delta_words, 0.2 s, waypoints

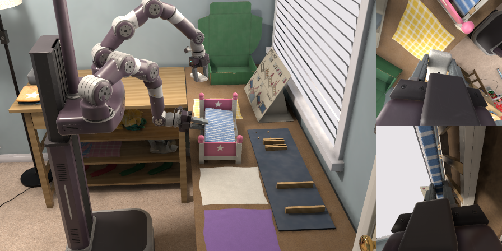R 62 1017 1759, 99 17 -4, -16 99 2, 21. L 48 887 2028, 9 99 5, -85 10 -52, 52. Base. Camera 1876, -1 50 86, 100 2 0

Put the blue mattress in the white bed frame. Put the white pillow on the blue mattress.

R down 5 tipaway 0 close 9 L near 1 tipright 1 close 9 B499500501
